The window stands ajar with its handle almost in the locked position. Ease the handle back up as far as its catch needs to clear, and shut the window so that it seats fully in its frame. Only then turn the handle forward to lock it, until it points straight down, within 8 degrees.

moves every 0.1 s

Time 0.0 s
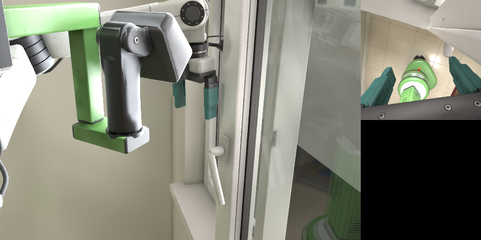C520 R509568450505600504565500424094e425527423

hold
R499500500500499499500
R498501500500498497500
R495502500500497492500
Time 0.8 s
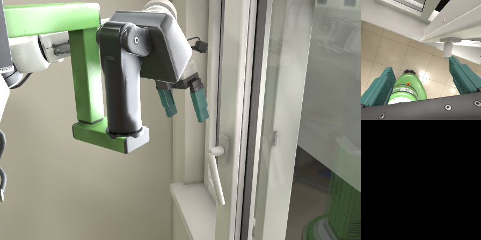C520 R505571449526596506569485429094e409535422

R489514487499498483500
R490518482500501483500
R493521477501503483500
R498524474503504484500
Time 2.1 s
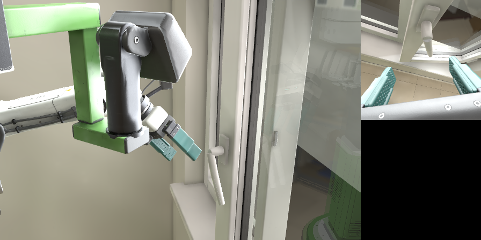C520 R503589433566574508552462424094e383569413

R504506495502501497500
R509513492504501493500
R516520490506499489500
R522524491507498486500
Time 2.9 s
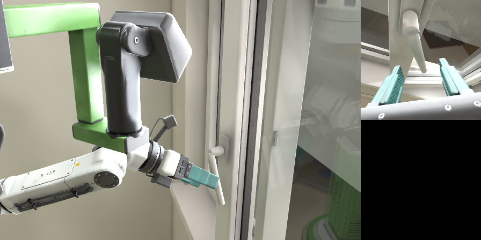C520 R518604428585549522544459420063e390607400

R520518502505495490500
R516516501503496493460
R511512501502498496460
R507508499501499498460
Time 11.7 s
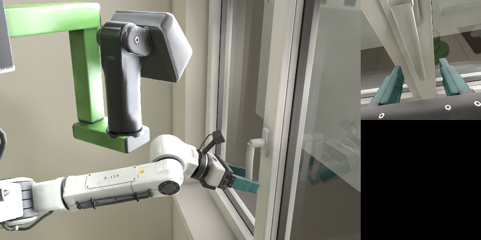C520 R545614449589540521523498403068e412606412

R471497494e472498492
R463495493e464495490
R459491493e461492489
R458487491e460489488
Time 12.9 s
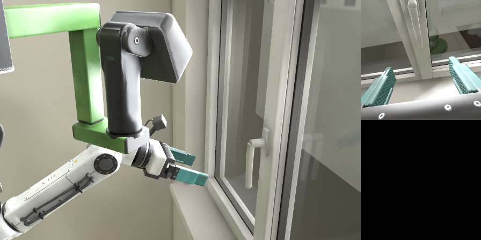C520 R511602441589541521524499403094e394620391

R495495499e501503497
hold
R500500500
hold
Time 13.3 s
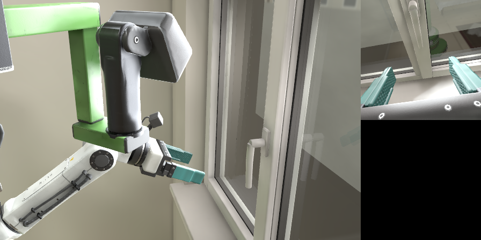C520 R510600441589541521524499403094e395621391

hold
hold
hold
hold
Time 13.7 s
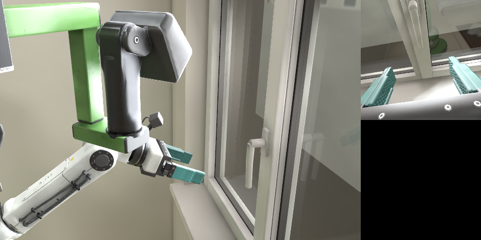C520 R510600441589541521524499403094e395621391

hold
hold
hold
hold
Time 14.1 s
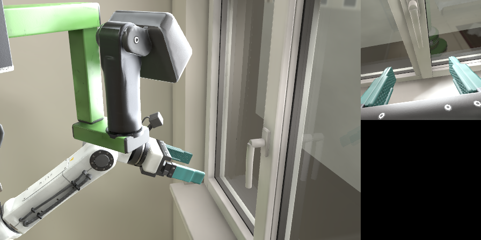C520 R510600441589541521524499403094e395621391

done
